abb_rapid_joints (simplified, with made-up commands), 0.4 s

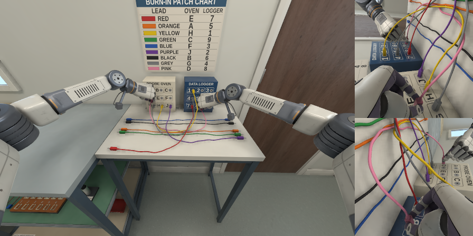R joints 96 38 -94 74 113 -37 -81, 742 -140 57, 71 3 -71, -4 100 0, 0, tips 15 36 124, 16 58 125, 7 45 63, -10 43 56, -22 42 51. L joints 101 37 -95 69 121 -43 -87, 749 147 104, 71 -6 -70, 7 100 -1, 0, tips 15 -36 125, 16 -57 126, 7 -45 63, -10 -43 56, -22 -41 51. Torso joints 520. Base. Head 0 34. Camera 139 0 400, 83 0 -56, 0 -100 0
T_ROB_R: MoveAbsJ [96.0,38.3,-94.0,74.2,112.7,-37.4,-81.3], v10, fine, tool0;
T_ROB_R: g_MoveTo 0.4;
T_ROB_R: Set_thumb [14.9,35.9,124.2];
T_ROB_R: Set_index [15.8,57.5,125.3];
T_ROB_R: Set_middle [6.7,45.1,62.7];
T_ROB_R: Set_ring [-10.2,42.6,56.2];
T_ROB_R: Set_little [-22.0,41.7,50.8];
T_ROB_L: MoveAbsJ [100.9,36.9,-94.7,69.1,120.8,-42.8,-87.4], v10, fine, tool0;
T_ROB_L: g_MoveTo 0.2;
T_ROB_L: Set_thumb [15.0,-35.8,124.6];
T_ROB_L: Set_index [16.5,-57.3,125.7];
T_ROB_L: Set_middle [6.7,-44.7,63.0];
T_ROB_L: Set_ring [-10.2,-42.8,55.8];
T_ROB_L: Set_little [-22.1,-41.4,50.6];
Set_torso [520.1];
Set_base [0.0,0.0,0.0];
Set_head [0.1,34.3];

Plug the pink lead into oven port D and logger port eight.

T_ROB_R: MoveAbsJ [95.9,38.3,-94.0,74.3,112.5,-37.3,-81.2], v10, fine, tool0;
T_ROB_R: g_MoveTo 0.0;
T_ROB_R: Set_thumb [15.9,43.0,122.0];
T_ROB_R: Set_index [16.9,50.4,123.3];
T_ROB_R: Set_middle [6.7,45.0,63.7];
T_ROB_R: Set_ring [-10.3,42.7,56.1];
T_ROB_R: Set_little [-21.5,41.7,51.2];
T_ROB_L: MoveAbsJ [101.0,37.0,-94.8,69.2,120.7,-42.7,-87.2], v10, fine, tool0;
T_ROB_L: g_MoveTo 0.0;
T_ROB_L: Set_thumb [16.8,-43.9,121.6];
T_ROB_L: Set_index [17.5,-47.7,122.7];
T_ROB_L: Set_middle [6.7,-44.7,62.9];
T_ROB_L: Set_ring [-10.3,-42.7,55.9];
T_ROB_L: Set_little [-21.5,-41.4,51.0];
Set_head [-0.1,34.4];
